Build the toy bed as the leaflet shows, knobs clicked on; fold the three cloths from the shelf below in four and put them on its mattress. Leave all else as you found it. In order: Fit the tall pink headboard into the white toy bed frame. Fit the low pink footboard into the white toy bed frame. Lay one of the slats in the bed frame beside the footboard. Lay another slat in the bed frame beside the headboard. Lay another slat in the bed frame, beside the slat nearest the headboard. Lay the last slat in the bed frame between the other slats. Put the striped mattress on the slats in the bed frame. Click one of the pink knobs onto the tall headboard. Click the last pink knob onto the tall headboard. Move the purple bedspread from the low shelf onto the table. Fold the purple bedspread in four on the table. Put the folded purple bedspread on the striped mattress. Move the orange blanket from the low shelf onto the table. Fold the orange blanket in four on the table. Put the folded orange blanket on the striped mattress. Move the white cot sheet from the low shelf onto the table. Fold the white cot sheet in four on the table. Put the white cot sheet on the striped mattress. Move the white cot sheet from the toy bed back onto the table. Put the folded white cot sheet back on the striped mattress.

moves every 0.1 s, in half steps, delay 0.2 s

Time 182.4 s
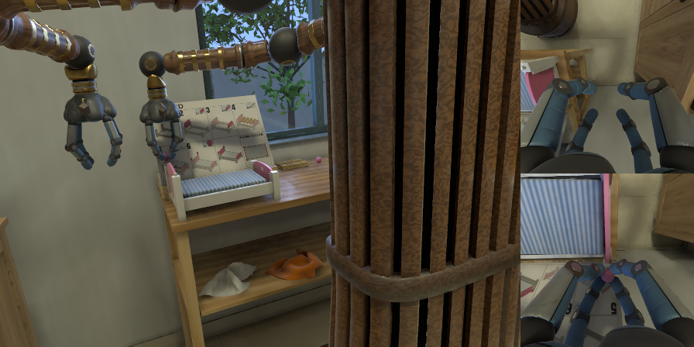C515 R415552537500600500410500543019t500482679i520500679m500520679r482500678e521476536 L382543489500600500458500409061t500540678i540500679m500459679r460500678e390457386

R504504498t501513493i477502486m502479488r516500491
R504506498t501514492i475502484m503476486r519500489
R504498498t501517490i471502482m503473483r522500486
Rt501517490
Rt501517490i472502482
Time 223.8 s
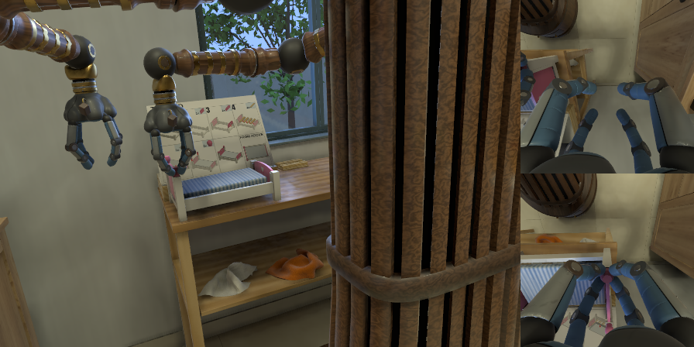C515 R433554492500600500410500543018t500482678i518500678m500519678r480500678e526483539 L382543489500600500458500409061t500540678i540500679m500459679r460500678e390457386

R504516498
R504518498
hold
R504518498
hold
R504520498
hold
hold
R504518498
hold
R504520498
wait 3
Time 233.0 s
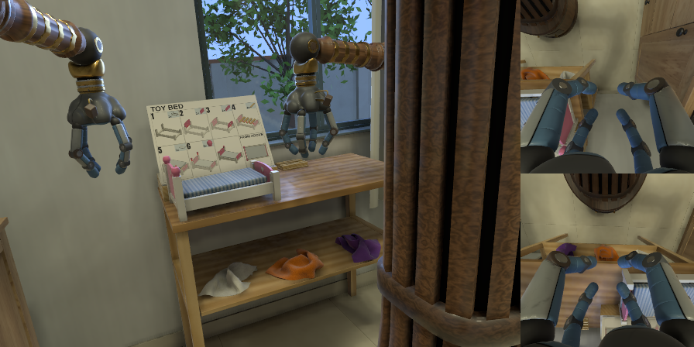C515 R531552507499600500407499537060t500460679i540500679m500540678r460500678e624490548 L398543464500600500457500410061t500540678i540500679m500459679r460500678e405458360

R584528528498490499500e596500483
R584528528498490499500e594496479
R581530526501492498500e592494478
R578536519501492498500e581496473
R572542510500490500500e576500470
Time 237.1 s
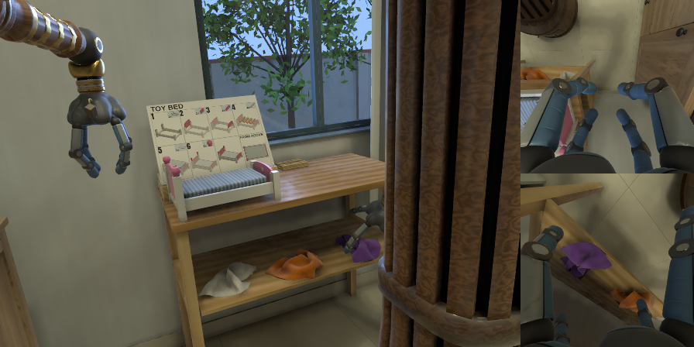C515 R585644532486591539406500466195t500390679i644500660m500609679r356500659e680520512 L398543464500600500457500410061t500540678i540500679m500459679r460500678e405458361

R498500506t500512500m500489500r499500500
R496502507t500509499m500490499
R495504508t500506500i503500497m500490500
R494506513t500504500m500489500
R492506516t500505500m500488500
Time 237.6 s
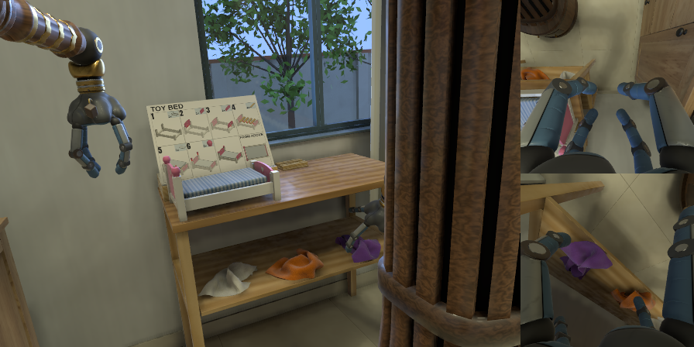C515 R585644533486591539406500466173t500404679i643500661m500597679r353500657e679520513 L398543464500600500457500410061t500540678i540500679m500459679r460500678e405458361

R492506516t500506500m500489500
R492506516t500507500m500489500
R492506516t500508500m500489500
R490506515t500508500m500489500
R492506516t500508500m500488500
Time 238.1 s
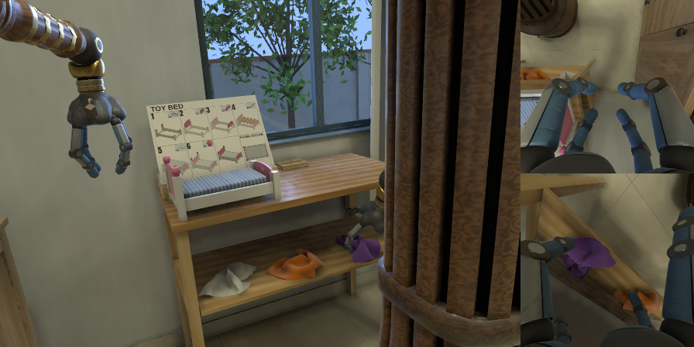C515 R582646538486591539406500466144t500415679i642500661m500578679r354500657e676520514 L398543464500600500457500410061t500540678i540500679m500459679r460500678e405458361

R491506518t500508500m500488500
R492506516t500508500m500488500
R495508516t500508500m500488500
R495508516t500510500m500488500
R494508513t500512500m500487500
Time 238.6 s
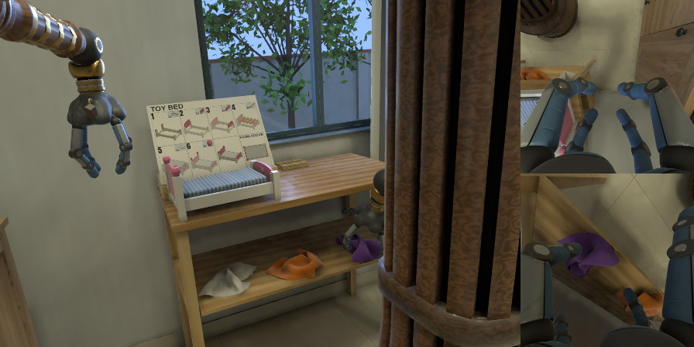C515 R579648542486591539406500466112t500428679i642500661m500560679r354500657e673521516 L398543464500600500457500410061t500540678i540500679m500459679r460500678e405458361

R495512511t500512500m500487500
R495514511t500512500m500487500
R496514510t500512500m500487500
R496514507t500512500m500487500
R497516508t500513500m500487500
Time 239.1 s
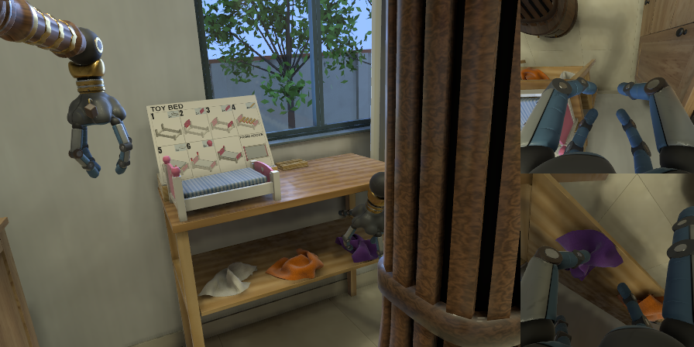C515 R578652546486591539406500466074t500447679i642500661m500541679r354500657e669523517 L398543464500600500457500410061t500540678i540500679m500459679r460500678e405458361

R500518507t500513500m500493499
R498518506t500513500m500495499
R498518506t500513500
R500516504t500503498i503500497m500491497r501500501
R501512503t500502500i504500496m500499500r500499500
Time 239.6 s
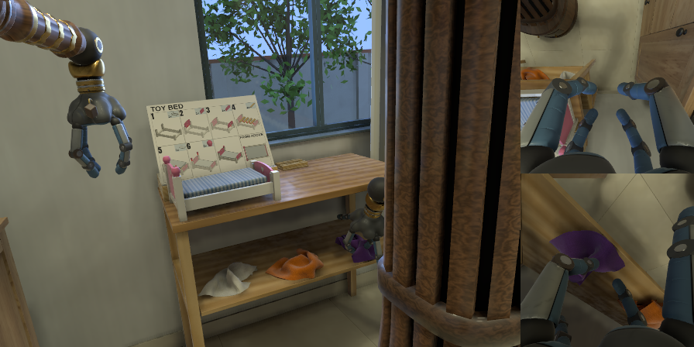C515 R576657548486591539406500466040t500468679i642500661m500527679r354500657e666525517 L398543464500600500457500410061t500540678i540500679m500459679r460500678e405458361

R501508503t500504499i504500496m500498499
R501506503t500510497i501500499m500492496r503500503
Rt500502500i505500496m500502501r500501500
Rr499500499
Ri505500496
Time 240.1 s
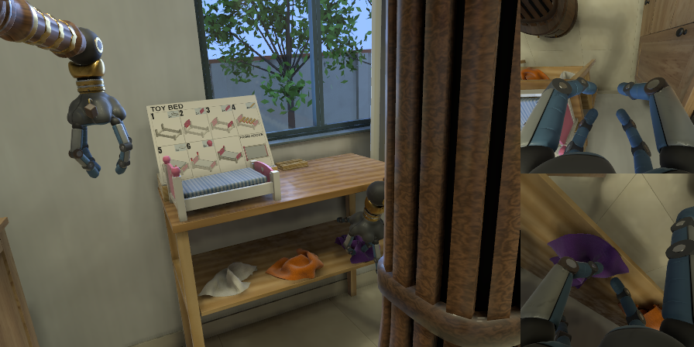C515 R576660549486591539406500466022t500478677i640500663m500519676r355500659e664527516 L398543464500600500457500410061t500540678i540500679m500459679r460500678e405458361

Ri504500496r499500499
R501500498i502500498
R499504497
R499506497
R498506496
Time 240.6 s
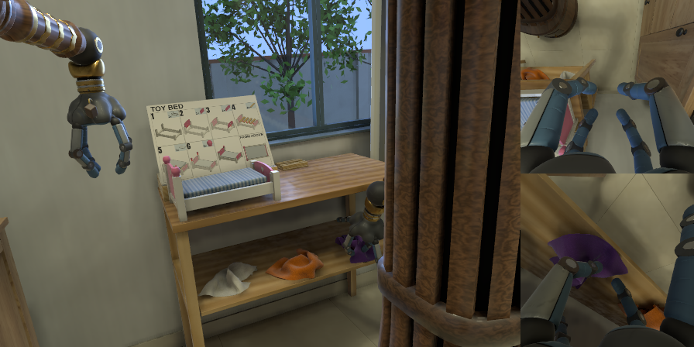C515 R576660549486591539406500466031t500475679i646500658m500525679r354500657e664527516 L398543464500600500457500410061t500540678i540500679m500459679r460500678e405458361

R498506496
R498506496
R499506497
R498506496
R498506496
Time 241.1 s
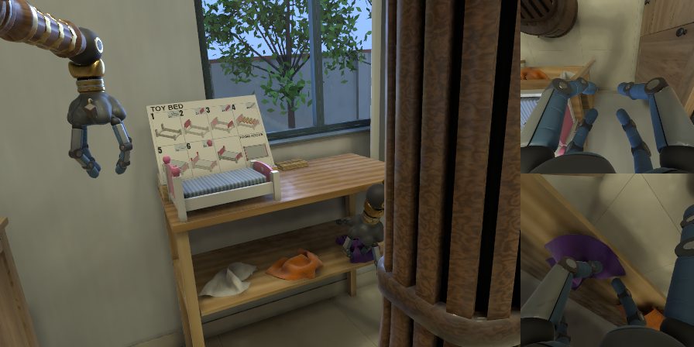C515 R575662548486591539406500466031t500475679i646500657m500525679r354500657e663528515 L398543464500600500457500410061t500540678i540500679m500459679r460500678e405458361

R498506499
R500506500
R501506498
R501508498
R501508498
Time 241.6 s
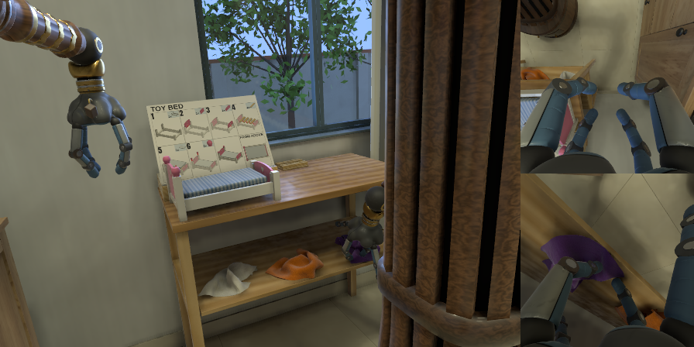C515 R574664548486591539406500466031t500475679i646500657m500525679r354500657e662530514 L398543464500600500457500410061t500540678i540500679m500459679r460500678e405458361

R501506498
R501500498
hold
hold
Rt500499501
hold
Rm500501501
Rm500501500
hold
Rt500498500
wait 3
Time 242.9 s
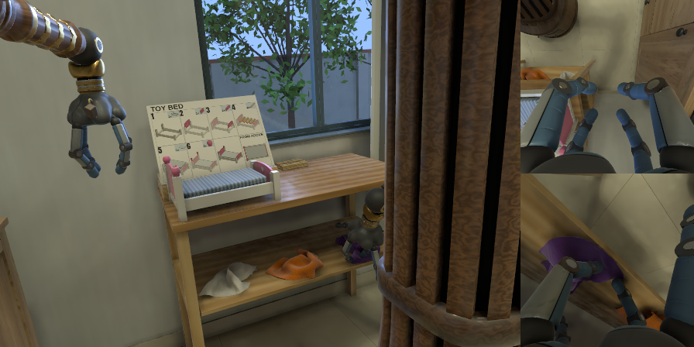C515 R574665548486591539406500466032t500475678i646500657m500526679r354500657e661531514 L398543464500600500457500410061t500540678i540500679m500459679r460500678e405458361

R502502501t500499501
hold
Rm500500501
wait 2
Rt500498501
hold
Rm500501500
hold
Rt500499501m500499500
Rt500504500m500495500
R501502498
Rt500505500m500495500
Rt500505500m500495500
Rt500505500m501495500
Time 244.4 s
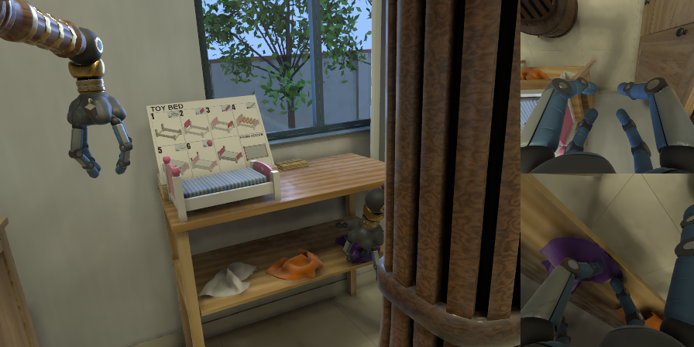C515 R575665548486591539406500466024t500478679i646500657m499521679r354500657e661531514 L398543464500600500457500410061t500540678i540500679m500459679r460500678e405458361

Rt500505500m501495500
Rt500505500m501495500
Rt500505500m501494500
Rt500505500m501494500
Rt500505500m501494500
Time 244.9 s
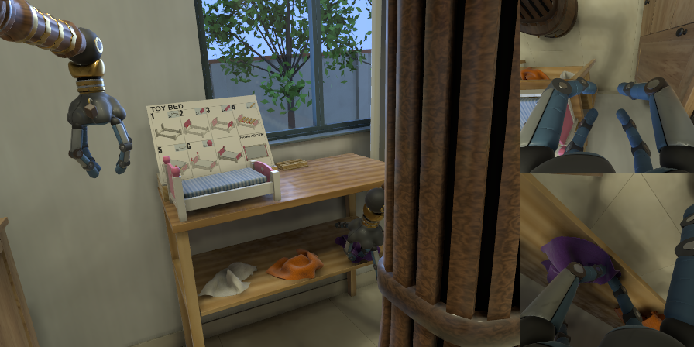C515 R574665548486591539406500466009t500485679i646500657m499514679r354500657e661531514 L398543464500600500457500410061t500540678i540500679m500459679r460500678e405458361

Rt500505500m501494500
R502502501t500506500m501493501
R502502501t500507499m501492500
Rt500509495i499500501m501488494r501500501
R503504499t500519489i494500505m501474486r505500504
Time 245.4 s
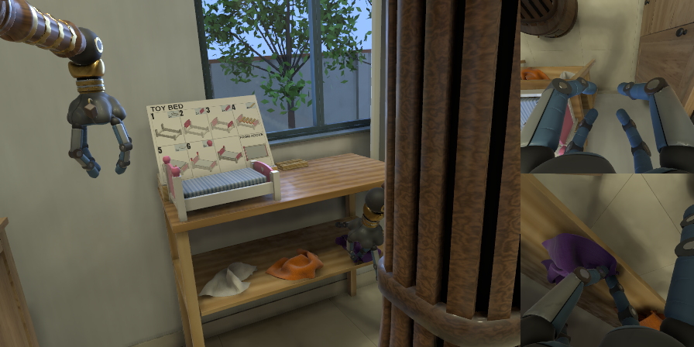C515 R574665548485591539406500466000t500489682i646500657m499508682r354500657e661530514 L398543464500600500457500410061t500540678i540500679m500459679r460500678e405458361

Rt500526483i493500506m501463477r507500506
Rt500527483i492500506m501462476r508500506
Ri492500506r508500506
Ri492500506r508500506
Ri492500505r508500505
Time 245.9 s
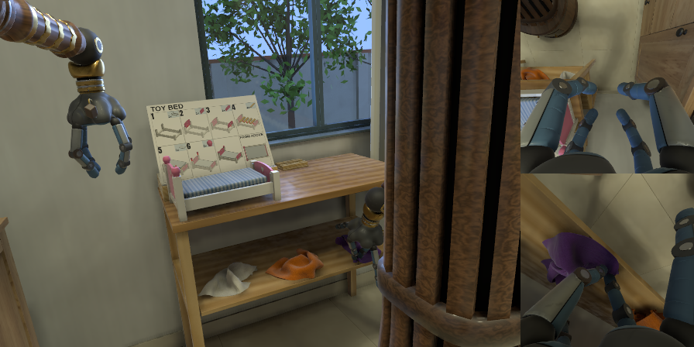C515 R574664547485591539406499466000t500487682i638500664m499505681r362500664e661530514 L398543464500600500457500410061t500540678i540500679m500459679r460500678e405458361

R504502500i492500505r508500505
Ri492500505r508500505
Ri492500505r508500505
Ri491500505r509500505
Ri494500503r506500503
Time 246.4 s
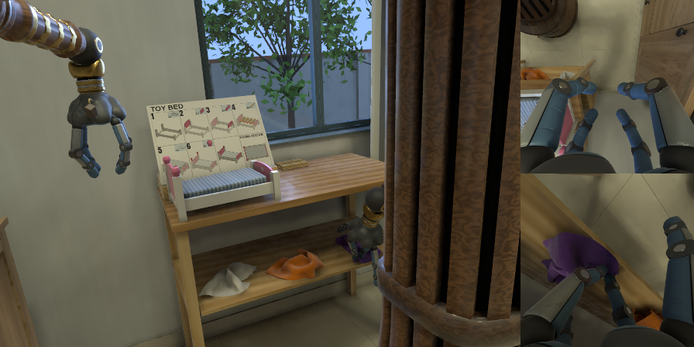C515 R574664547485591539406500466000t500487682i627500672m499505681r373500671e662530514 L398543464500600500457500410061t500540678i540500679m500459679r460500678e405458361

hold
Ri497500501r503500501
Ri497500501r503500501
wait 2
R503498499
R504494498
R504486498t500526484i499500500m501468480r501500500
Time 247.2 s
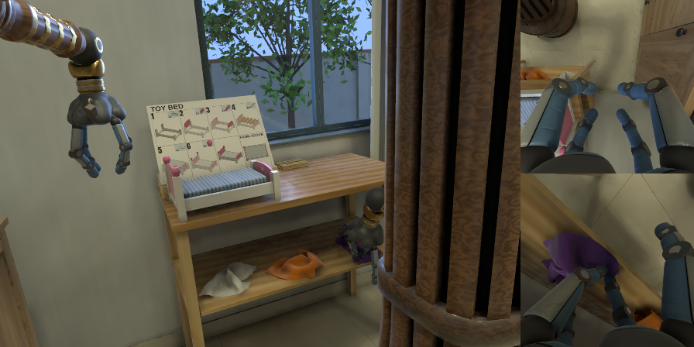C515 R574664547485591539406500466000t500487682i616500677m499505681r384500677e662530514 L398543464500600500457500410061t500540678i540500679m500459679r460500678e405458361

R504480498t500520488m501478487r502500501
R503474495t500517490m501482490
R504472493r500500501
R504472490r499500500
R504472486i501500500
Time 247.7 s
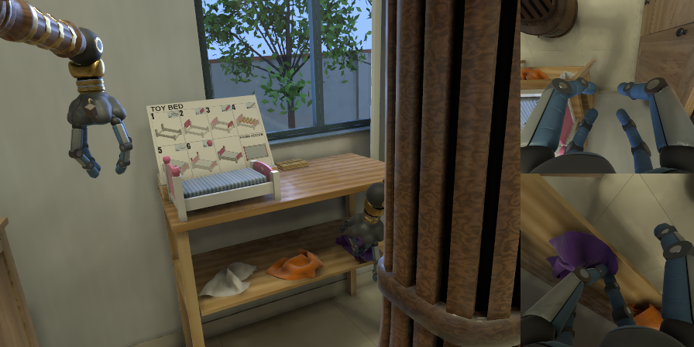C515 R575659546486591539406500466000t500487682i614500677m499505681r386500678e664528515 L398543464500600500457500410061t500540678i540500679m500459679r460500678e405458361

R508474484
R509476482
R507476478
R508478479
R508480484
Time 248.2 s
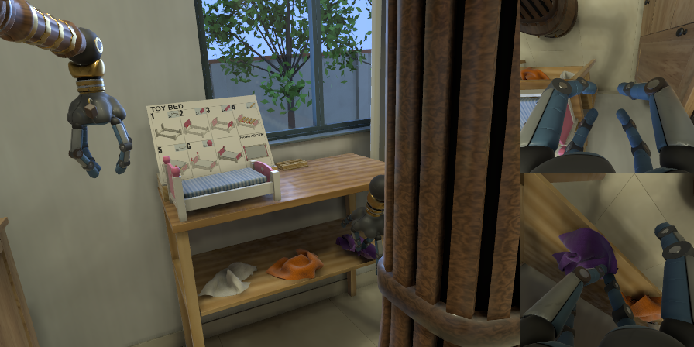C515 R576653543485591539406500466000t500487682i616500677m499505681r385500678e669525515 L398543464500600500457500410061t500540678i540500679m500459679r460500678e405458361

R506484487
R504488490
R503492492
R503494495
hold
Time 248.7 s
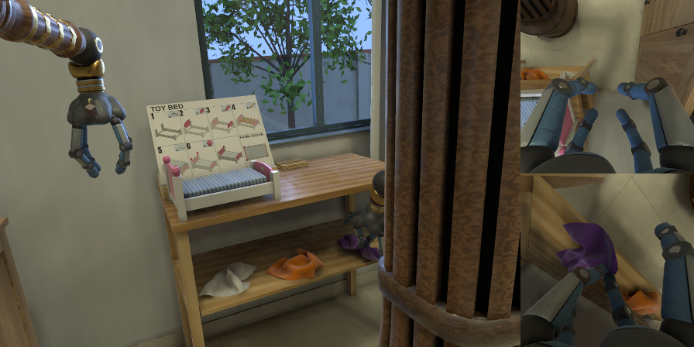C515 R578648539485591539406500466000t500487682i616500677m499505681r385500678e672523515 L398543464500600500457500410061t500540678i540500679m500459679r460500678e405458361

hold
hold
hold
hold
R500502500
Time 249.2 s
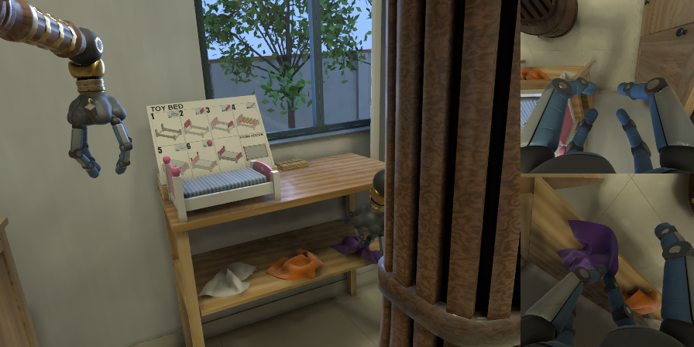C515 R578647538486591539406500466000t500487682i616500677m499505681r385500678e673523515 L398543464500600500457500410061t500540678i540500679m500459679r460500678e405458361

hold
hold
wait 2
R504492493500502500500
R507484485497504501500
R511474479494506501500
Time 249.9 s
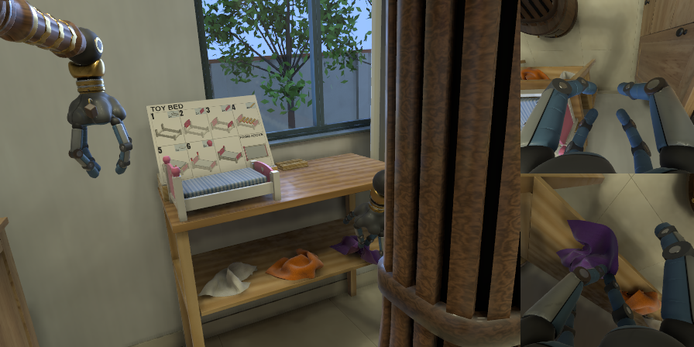C515 R578647538486591539406500466000t500487682i616500677m499505681r385500678e673523515 L398543464500600500457500410061t500540678i540500679m500459679r460500678e405458361

R513468473494508501500
R514460466493510500500t500519490m501480489r500500499
R516454463490512501500t500521488m501477487
R518454461489514502500t500523487m501474485
R516456463489514502500t500525485m501471482
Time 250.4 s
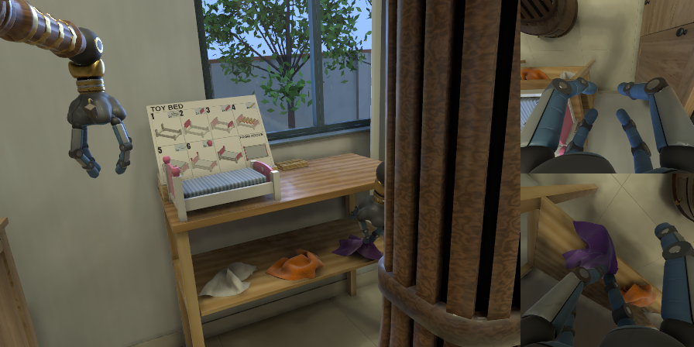C515 R580640532487593536404498472000t500487682i616500677m499505681r385500678e678520513 L398543464500600500457500410061t500540678i540500679m500459679r460500678e405458361

R513458468488514500500t500527484m501468480
R511460471488516500500t500529482m501465476
R507462474488518500500
R506464480488520500500
R502468485490520501500
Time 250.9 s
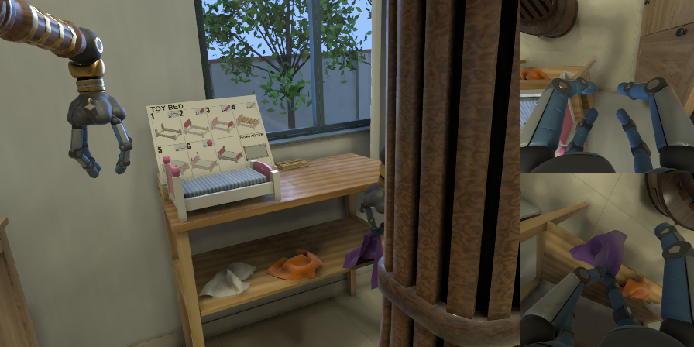C515 R584628522491596527401494486000t500487682i616500677m499505682r385500677e685517511 L398543464500600500457500410061t500540678i540500679m500459679r460500678e405458361

R501470487490520501500
R500470488489520498500t500526484m500467479
R500472488489520498500t500520489i499500501m500477487r501500501
R500472488489520498500t500521488i499500500m500475485r500500501
R500470488488520500500t500517491m500481490r501500501
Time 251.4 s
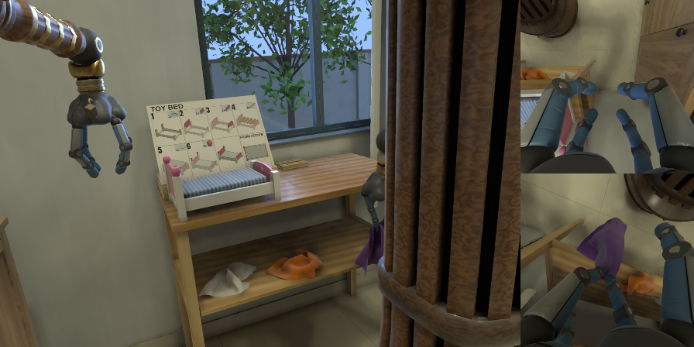C515 R585618517496598518401494508000t500487682i616500677m500505682r385500677e687517508 L398543464500600500457500410061t500540678i540500679m500459679r460500678e405458361

R502470489490522501500t500518490m500480489
R502472489491522499500t500517491m500481490
R500470488489520498500i501500500r500500499
R499468490488520500500t500519489m500478487r499500499
R496468491488520500500t500518490m500480489
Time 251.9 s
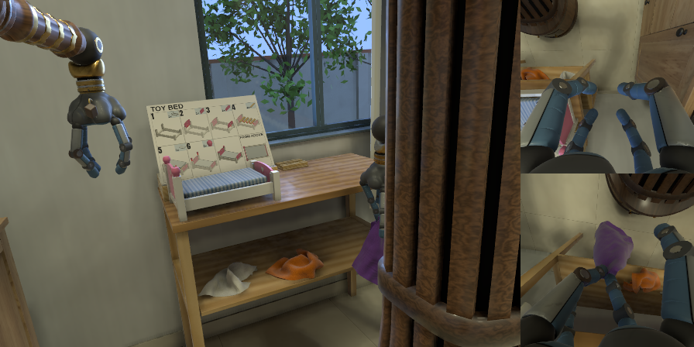C515 R585610513499600509404496529000t500487682i614500677m500506682r386500678e688520505 L398543464500600500457500410061t500540678i540500679m500459679r460500678e405458361

R495464492491520499500t500521488m500477487
R494460494494522498500t500523487m500474485
R492458495496522500500t500521488m500477487
R489456495498522499500t500523487m500474485
R488454497500524500500t500525485m500471482
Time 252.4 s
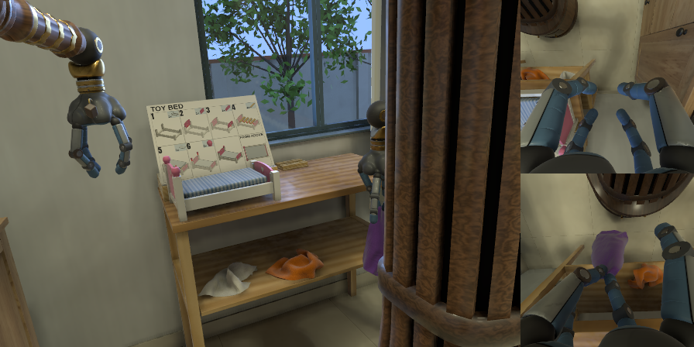C515 R583600511500600500412500548000t500487682i615500677m500505681r385500677e687523502 L398543464500600500457500410061t500540678i540500679m500459679r460500678e405458361

R486450500500524500500t500527483m500467479
R486448500500522500500t500529482m500464476
R484448499500522500500e477502521
R486448500500524500500e478482543
R485448502500524500500e478466557
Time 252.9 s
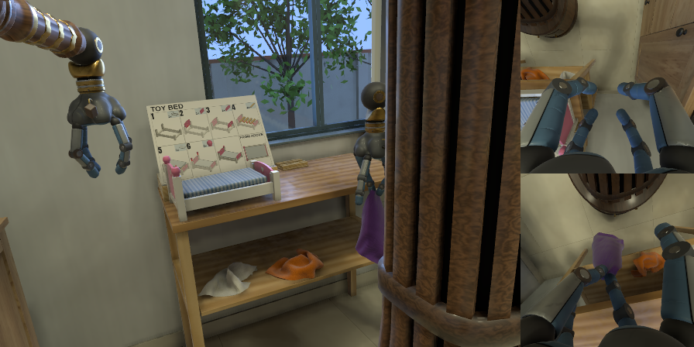C515 R579587511499600500425500566000t500487682i615500677m500505682r385500677e683528501 L398543464500600500457500410061t500540678i540500679m500459679r460500678e405458361

R483446504500522500500e479452567
R482444505500520500500e478442571
R482444505502516501500e477434573
R482442505502510501500e476422575
R483440508502506501500e477412573
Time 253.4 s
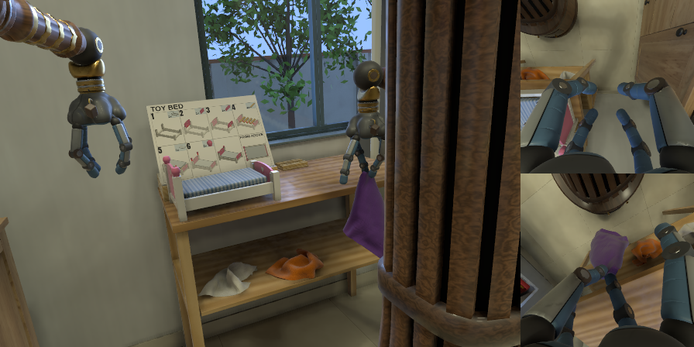C515 R574572512500600500440500580000t500487682i615500677m501505682r385500677e677518516 L398543464500600500457500410061t500540678i540500679m500459679r460500678e405458361

R482440510503504502500e476416563
R481440511e475438546
R482438513501502503500e473432542
R482438513503504502500e476430542
R481438511503504502500e475450532
